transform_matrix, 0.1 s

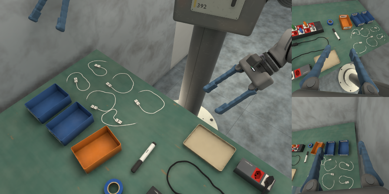R 386 -536 323, 79 -11 -60, -22 -97 -10, 124. L 443 76 232, 41 -60 -69, -81 -59 3, 69. Camera 915 12 810, -56 -19 -80, -33 94 1
right matrix: 0.569 -0.218 0.793 0.386 -0.213 -0.970 -0.114 -0.536 0.794 -0.104 -0.599 0.323; gripper: 0.124
left matrix: 0.421 -0.810 0.409 0.443 -0.542 -0.586 -0.603 0.076 0.728 0.032 -0.685 0.232; gripper: 0.069

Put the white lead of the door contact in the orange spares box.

right matrix: 0.569 -0.216 0.794 0.386 -0.213 -0.971 -0.112 -0.536 0.794 -0.105 -0.598 0.323
left matrix: 0.611 -0.672 0.418 0.447 -0.454 -0.730 -0.511 0.019 0.649 0.122 -0.751 0.211; gripper: 0.050
